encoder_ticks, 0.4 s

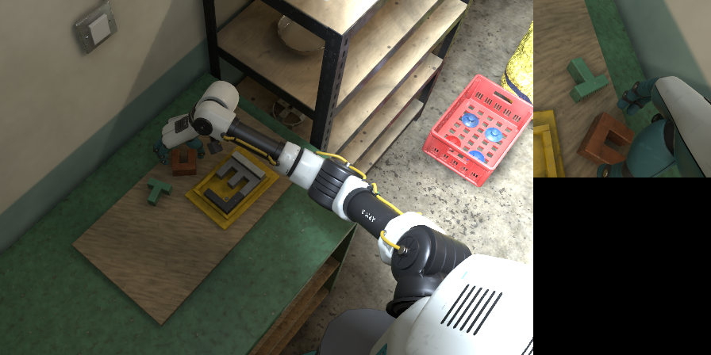R joints 30 41 70 54 -72 -31, 538 -502 74, 0 0 -100, 96 29 0, 71, tips 15 4 124, 24 90 125, 6 90 126, -10 40 66, -22 39 59. Torso joints 431. Base. Camera 228 160 1295, 7 -46 -88, -98 -18 2
2392,2511,2842,2662,1229,1697,71,15,4,124,24,90,125,6,90,126,-10,40,66,-22,39,59,431,0,0,2048

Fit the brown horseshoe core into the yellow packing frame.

2395,2507,2838,2647,1236,1713,71,15,4,124,24,90,125,6,90,126,-10,40,66,-21,39,59,431,0,0,2048
